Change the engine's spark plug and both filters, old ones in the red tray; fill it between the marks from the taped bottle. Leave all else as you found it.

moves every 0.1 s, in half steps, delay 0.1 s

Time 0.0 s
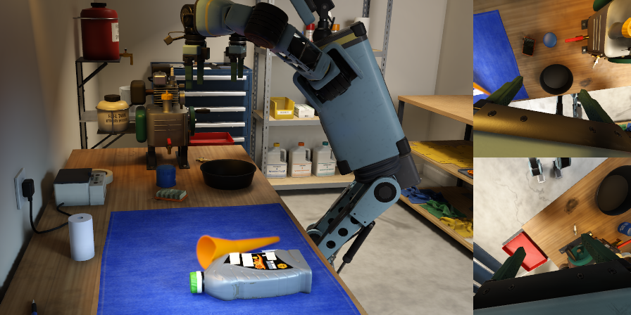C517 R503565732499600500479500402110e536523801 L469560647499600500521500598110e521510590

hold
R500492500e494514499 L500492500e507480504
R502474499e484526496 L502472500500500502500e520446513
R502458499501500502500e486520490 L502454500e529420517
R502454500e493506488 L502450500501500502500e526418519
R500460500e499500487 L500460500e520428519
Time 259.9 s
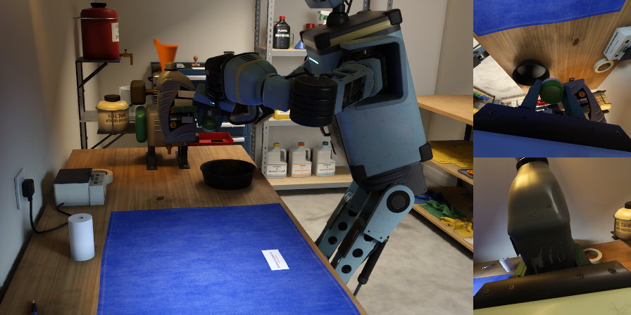C517 R451572633405500469469510594055e525593722 L484584599481582554405470511041e544547513

R493438523467510492500 L544558558521520515500e517530496
R492440525467512492500 L538552575520520513500e494532509
R492442525466510494500 L536550584520520513500e481540518
R492446527466510494500 L536552584520518513500
R493442531465508494500 L533548586520518513500
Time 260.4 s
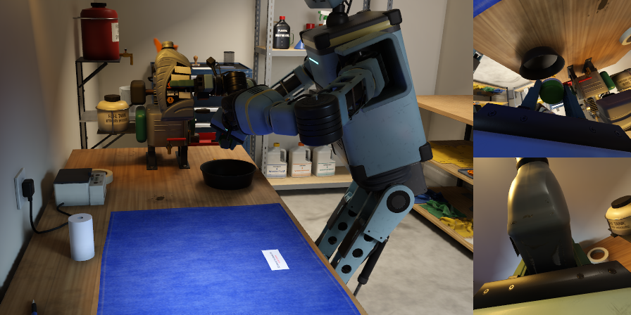C517 R449557640403500477479541589055e524593718 L495600617483567573413455522041e547557513

R492442535465506492500 L534548584518518512500
R488448542465506492500 L529538569514514510500
R487448544465504494500 L521526548511510507500
R488450549464502496500 L512514526
R488450551464500496500
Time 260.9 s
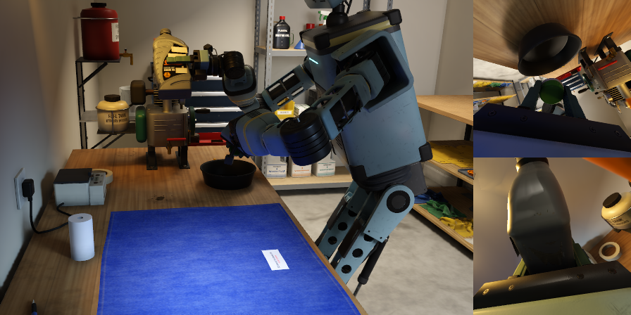C517 R446543651402501482488569571055e522592716 L502610636489555583421444526041e542570521

R489454547466500496500
R491460539470502495500
R495470521474502496500
R498478508476502496500
R500484498480500497500
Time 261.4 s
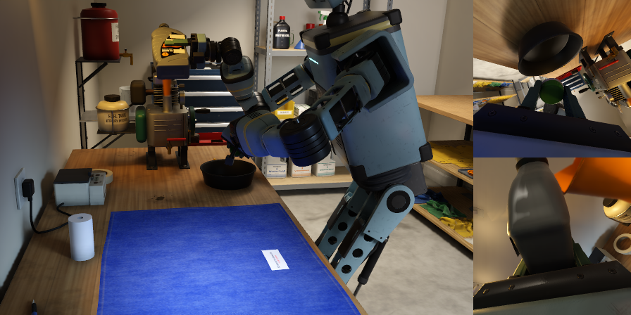C517 R443533660402500482491587549055e522590716 L503610636489555583421444526041e542571521

R501486494482500498500 L500500500
R502486492482500498500
R501486494484500498500
R501490496490500500500
hold
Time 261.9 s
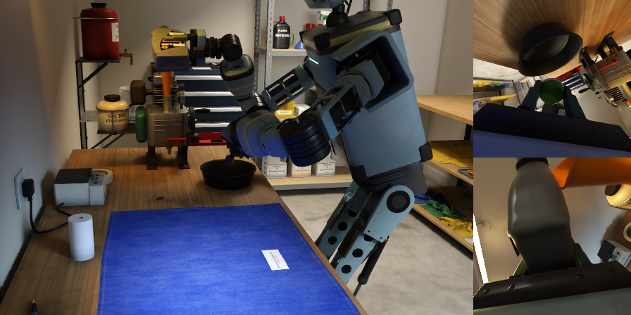C517 R443530659402500482494594535055e521591711 L502610636488555583421444526041e542571521

R502496500
hold
hold
hold
hold
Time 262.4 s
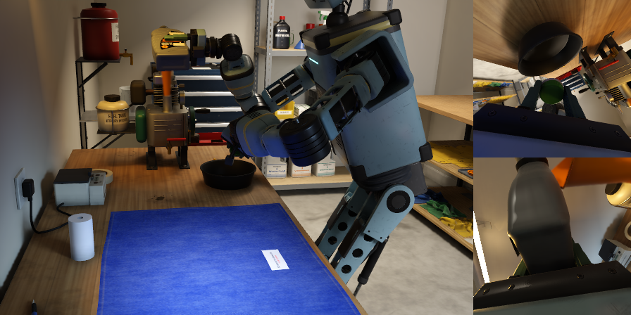C517 R443530659402500482494594534055e521591710 L502610636488555583421444526041e542571521

hold
hold
hold
hold
hold
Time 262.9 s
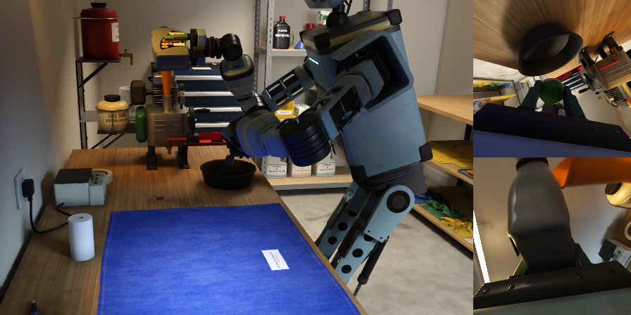C517 R443530659402500482494594534055e521591710 L502610636488555583421444526041e542571521

hold
hold
hold
hold
hold
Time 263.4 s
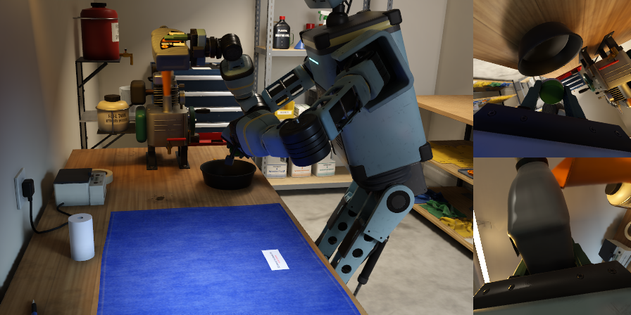C517 R443530659402500482494594534055e521591710 L502610636488555583421444526041e542571521

hold
hold
hold
hold
hold
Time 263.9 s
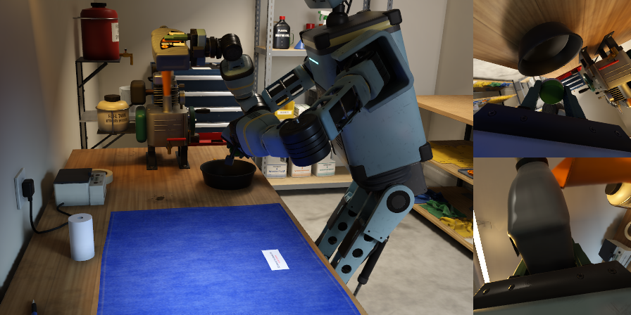C517 R443530659402500482494594534055e521591710 L502610636488555583421444526041e542571521

hold
hold
hold
hold
hold
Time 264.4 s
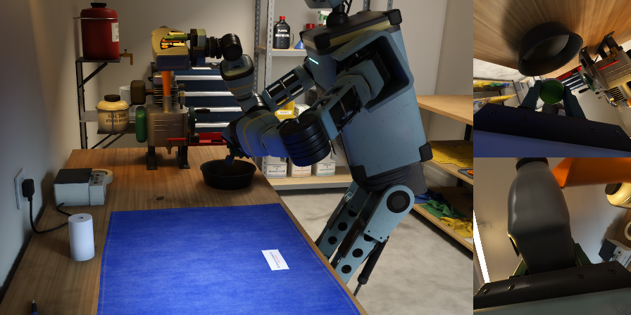C517 R443530659402500482494594534055e521591710 L502610636488555583421444526041e542571521

hold
hold
hold
hold
hold
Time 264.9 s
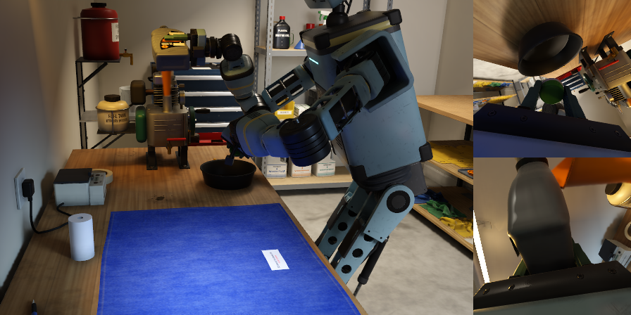C517 R443530659402500482494594534055e521591710 L502610636488555583421444526041e542571521

hold
hold
hold
hold
hold
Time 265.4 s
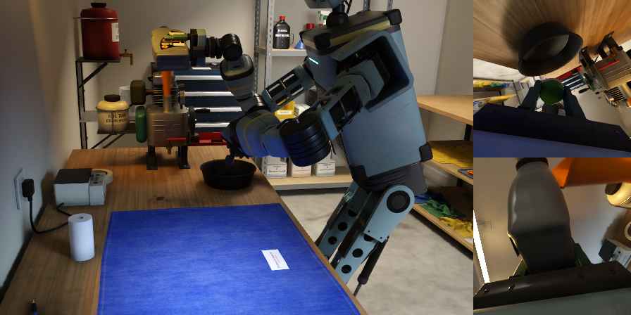C517 R443530659402500482494594534055e521591710 L502610636488555583421444526041e542571521

hold
hold
hold
hold
hold
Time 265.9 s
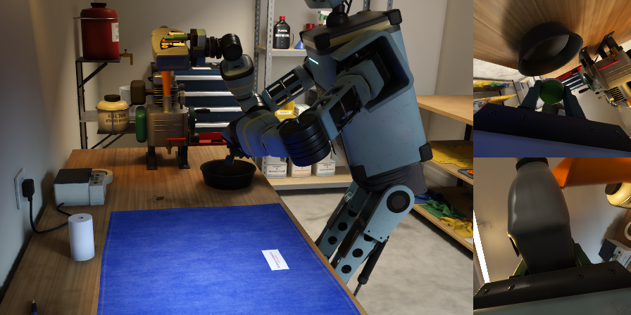C517 R443530659402500482494594534055e521591710 L502610636488555583421444526041e542571521

hold
hold
hold
hold
hold
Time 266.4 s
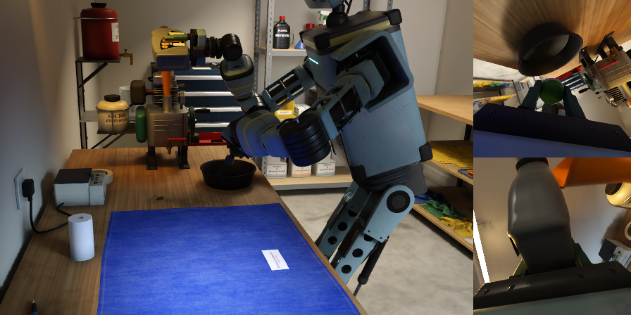C517 R443530659402500482494594534055e521591710 L502610636488555583421444526041e542571521

hold
hold
hold
hold
hold
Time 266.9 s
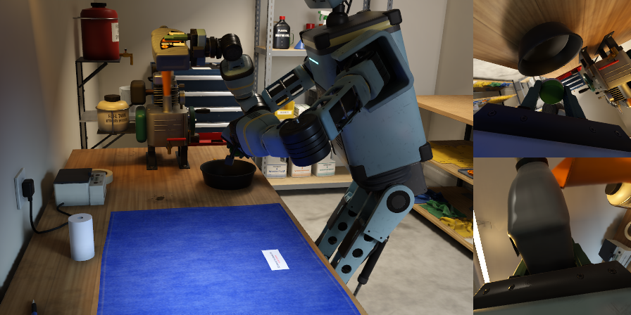C517 R443530659402500482494594534055e521591710 L502610636488555583421444526041e542571521

hold
hold
hold
hold
hold
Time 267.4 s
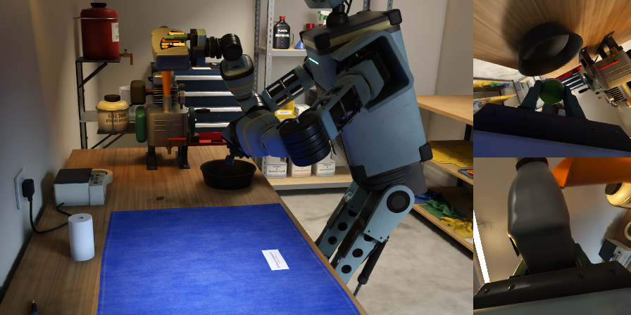C517 R443530659402500482494594534055e521591710 L502610636488555583421444526041e542571521

hold
hold
hold
hold
hold
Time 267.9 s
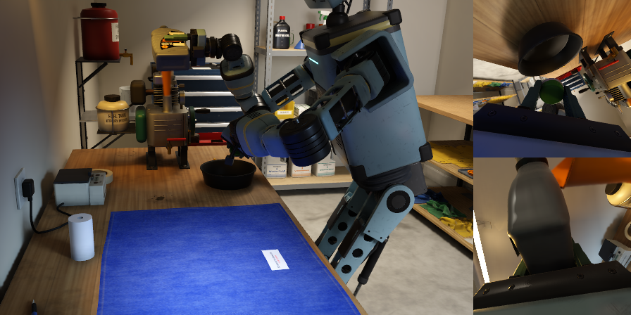C517 R443530659402500482494594534055e521591710 L502610636488555583421444526041e542571521

hold
hold
hold
hold
hold
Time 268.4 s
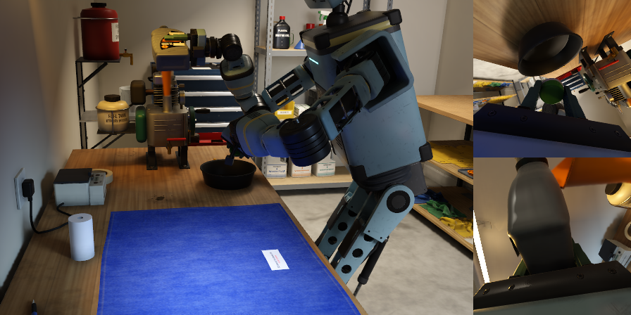C517 R443530659402500482494594534055e521591710 L502610636488555583421444526041e542571521

hold
hold
hold
hold
hold
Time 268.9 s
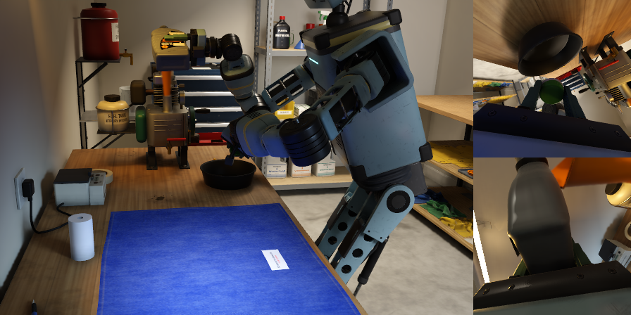C517 R443530659402500482494594534055e521591710 L502610636488555583421444526041e542571521

hold
hold
hold
hold
hold
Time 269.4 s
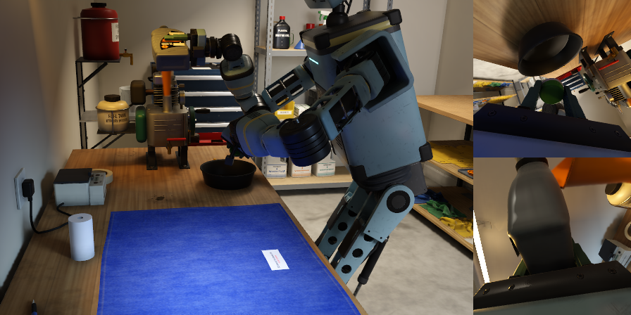C517 R443530659402500482494594534055e521591710 L502610636488555583421444526041e542571521

hold
R502490499492500498500
R501484496484500498500
R501480494480500497500
R503484497482500498500
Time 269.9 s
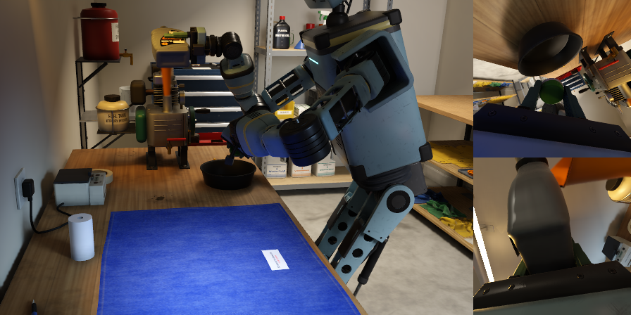C517 R443528658402500482495596527055e521590708 L502610636488555583421444526041e542571521

R502486499490500500500
hold
R502494500498502500500
hold
R500496498498500501500
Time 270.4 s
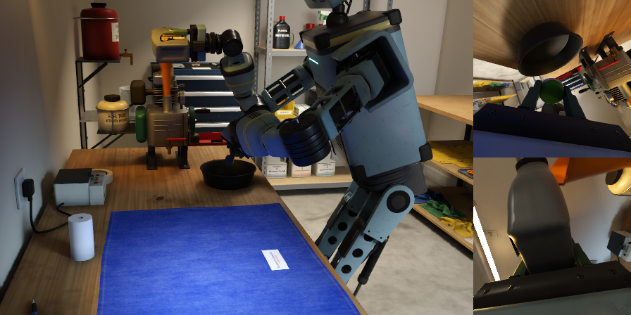C517 R444526658402500483497598520055e521590705 L502610636488555583421444526041e542571521

R500496500
hold
R502494500498500500500
hold
hold
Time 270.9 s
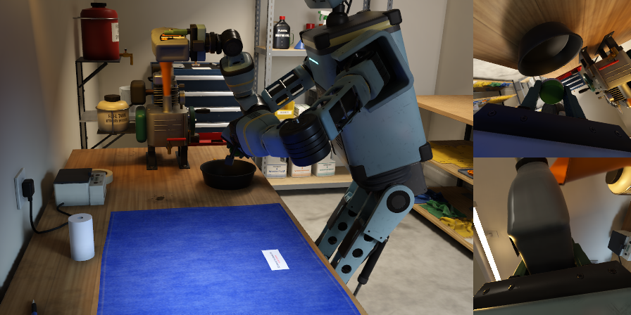C517 R443526658402500482497598519055e521590705 L502610636488555583421444526041e542571521

R502496500498500501500
hold
hold
R502496499498500500500
hold
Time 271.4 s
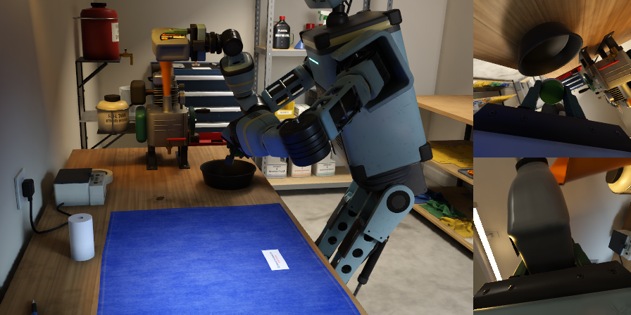C517 R444526658402500482497598518055e521590705 L502610636488555583421444526041e542571521

R500494500
R500494500498500501500
hold
hold
R502496500
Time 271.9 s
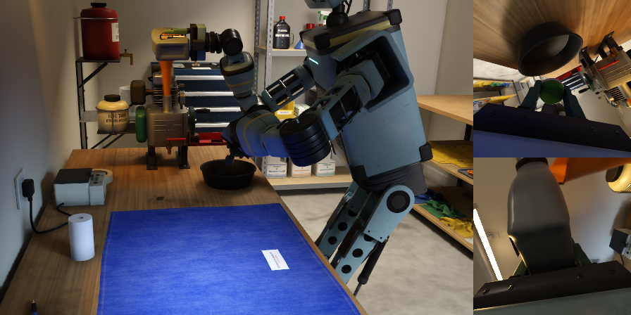C517 R443526658402500482497598517055e521590704 L502610636488555583421444526041e542571521

R502496500498500500500
hold
R502494500
R502494500498500501500
hold
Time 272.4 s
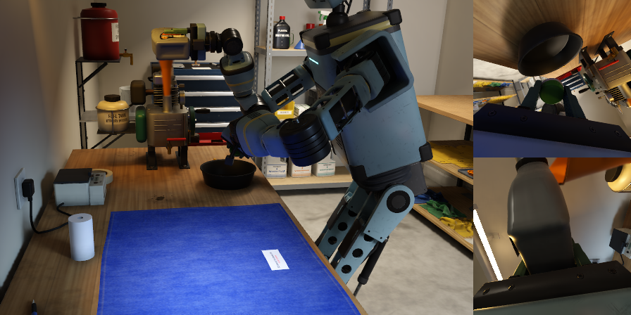C517 R444525658402500482498599516055e521590704 L502610636488555583421444526041e542571521

R500496498
hold
R502496500498500500500
R502496500
hold
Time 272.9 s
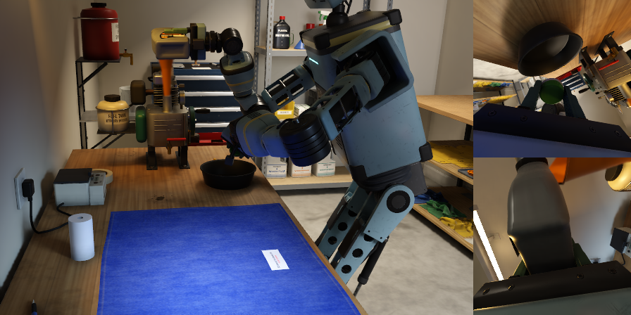C517 R444525658402501482498599515055e521590704 L502610636488555583421444526041e542571521

R500496500498500501500
R502496500
R502496500
hold
hold
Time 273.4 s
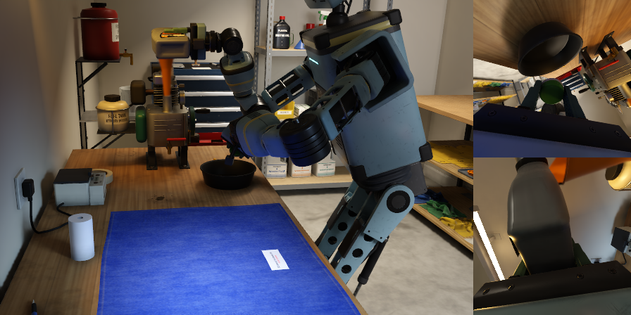C517 R444525658402500482498599514055e521590703 L502610636488555583421444526041e542571521

R500494498498500500500
hold
R502494500498500501500
hold
hold
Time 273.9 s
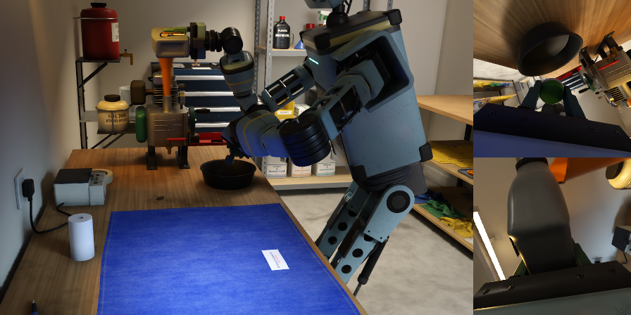C517 R444524658402500482498599513055e521589703 L502610636488555583421444526041e542571521

R502496500498500500500
hold
R500494498498500501500
hold
hold
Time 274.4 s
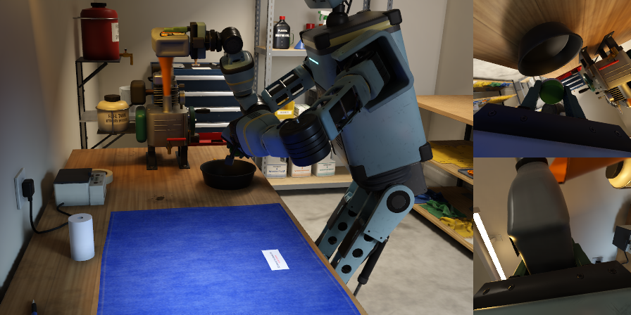C517 R443524658402500482498599512055e521589703 L502610636488555583421444526041e542571521

R502496500498500500500
hold
hold
hold
R502496500498500501500
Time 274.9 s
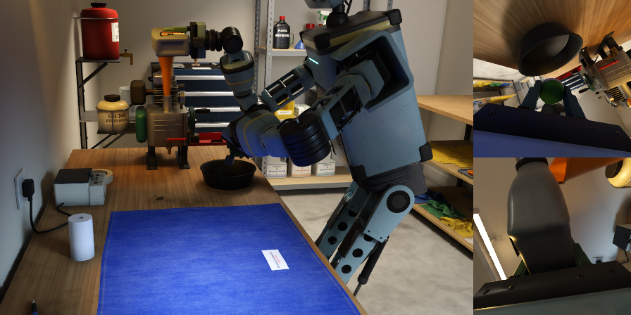C517 R444524658402500482498599511055e521589702 L502610636488555583421444526041e542571521

hold
hold
R500494500498500500500
hold
hold
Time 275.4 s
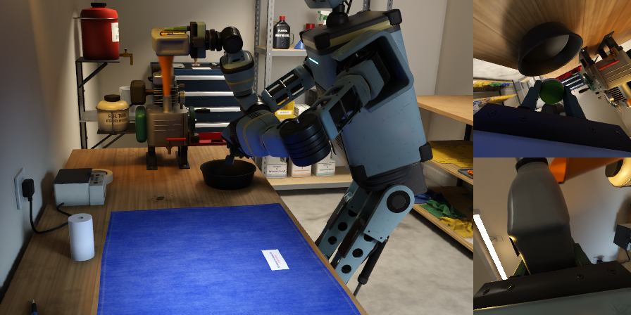C517 R443524658402500482498599510055e521589702 L502610636488555583421444526041e542571521

hold
R502496500498500501500
hold
hold
R502496499498500500500
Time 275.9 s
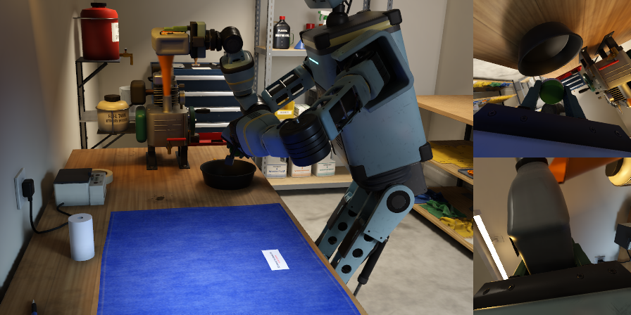C517 R443524658402500482498600509055e521589702 L502610636488555583421444526041e542571521

hold
R502494500
hold
R500496500
hold
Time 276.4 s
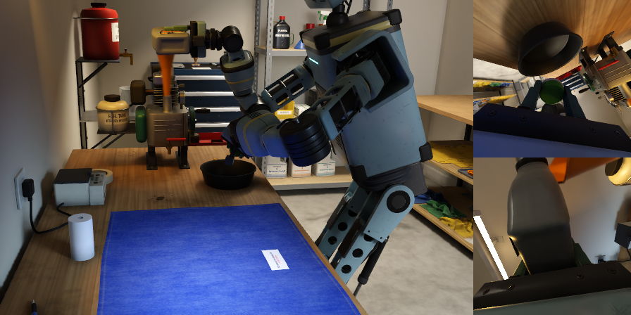C517 R444523658402500482499600508055e521589701 L502610636488555583421444526041e542571521

hold
hold
hold
hold
hold
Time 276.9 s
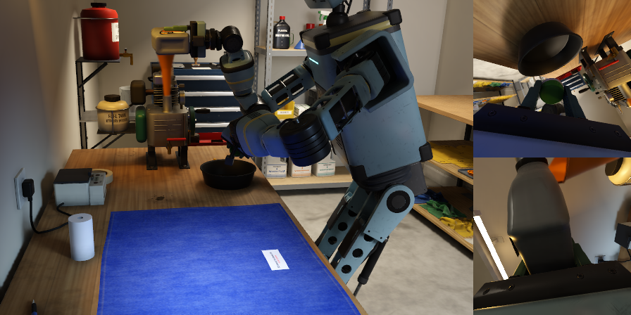C517 R443523658402500482499600508055e521589701 L502610636488555583421444526041e542571521

R502496500498500501500
hold
hold
R500496500498500500500
hold
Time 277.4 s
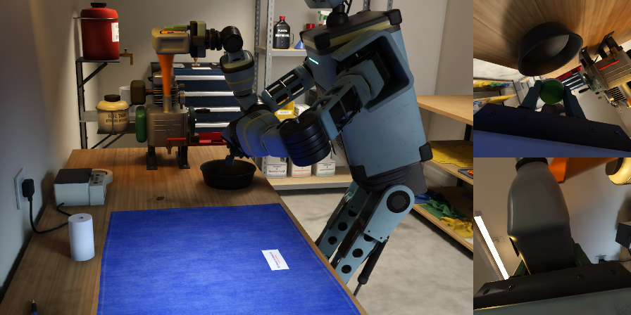C517 R444523658402500482498600508055e521589701 L502610636488555583421444526041e542571521

hold
R502496500
R502496500498500501500
hold
R502496499
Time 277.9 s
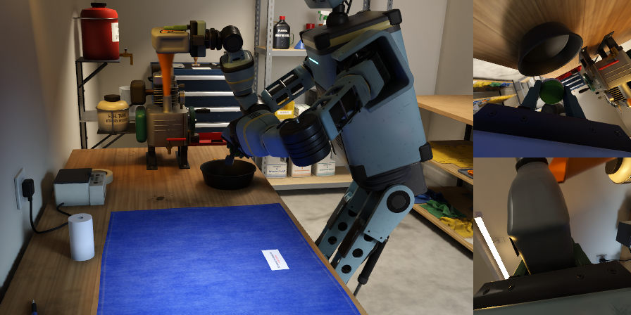C517 R444523658402500482499600506055e521589701 L502610636488555583421444526041e542571521

R502494499498500500500
hold
hold
hold
hold
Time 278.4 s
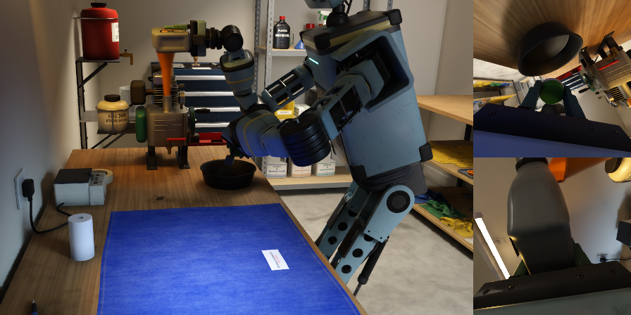C517 R444523658402500482499600505055e521589700 L502610636488555583421444526041e542571521

R500496500498500501500
hold
hold
R502496500
R502496500498500500500
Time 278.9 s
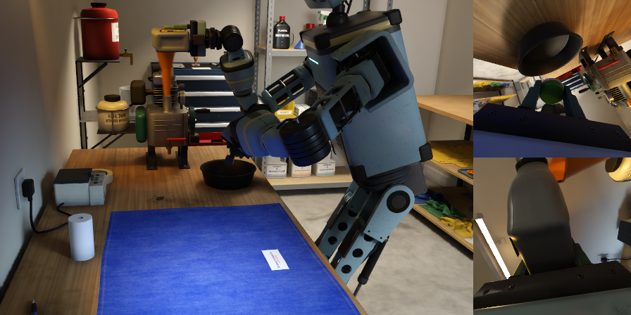C517 R444522658402500482499600504055e521589700 L502610636488555583421444526041e542571521

hold
hold
R500496500
hold
R502496500498500500500
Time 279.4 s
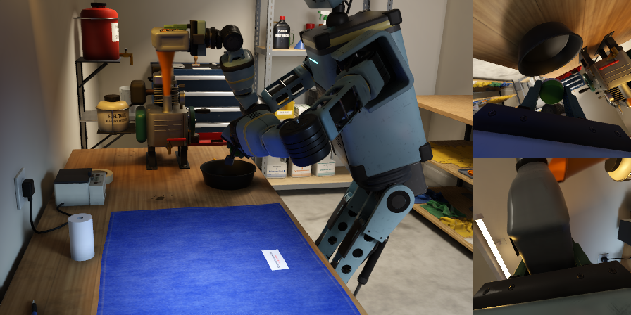C517 R443522658402500482499600504055e521589700 L502610636488555583421444526041e542571521

R502496500
R502496500498500501500
R500496500
hold
hold
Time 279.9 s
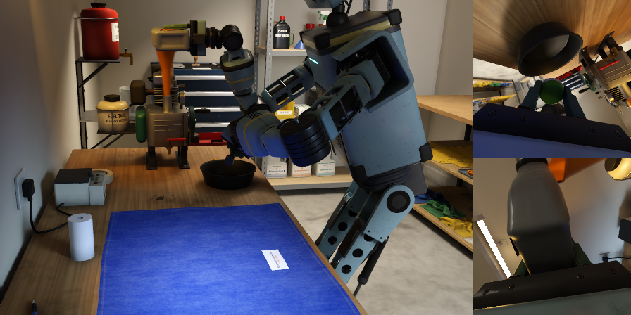C517 R443522658402500482499600502055e521589700 L502610636488555583421444526041e542571521

R502496500498500500500
hold
hold
hold
hold
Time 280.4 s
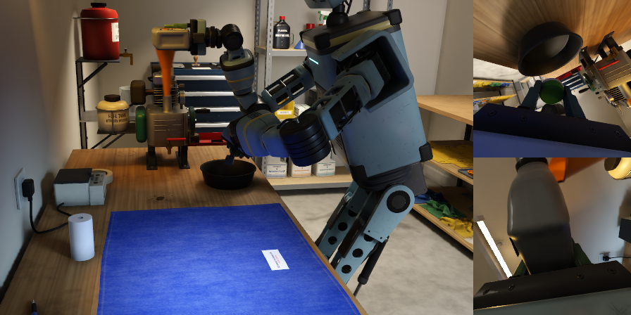C517 R444522658402500482500600501055e521589699 L502610636488555583421444526041e542571521

hold
hold
hold
R500496500498500501500
hold
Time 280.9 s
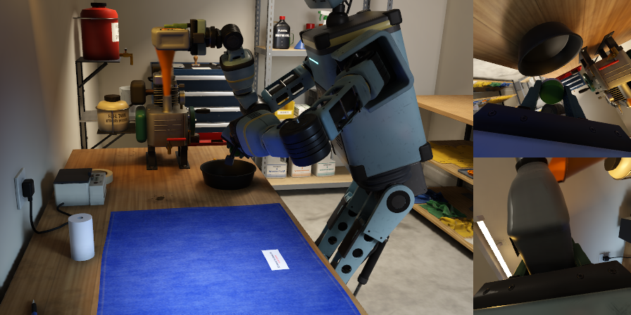C517 R444522658402500482500600501055e521589699 L502610636488555583421444526041e542571521

hold
R502496500498500500500
hold
hold
hold
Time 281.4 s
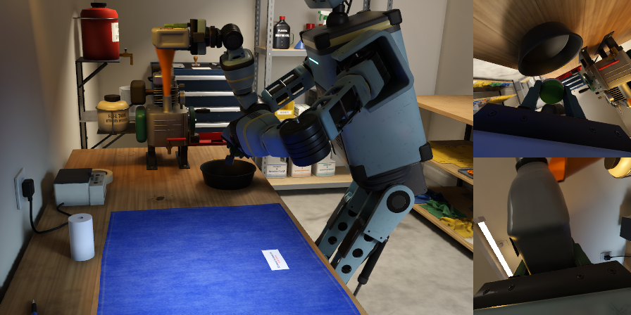C517 R444521658402500482500600500055e521589699 L502610636488555583421444526041e542571521

hold
R502496500498500500500
hold
hold
R500496500
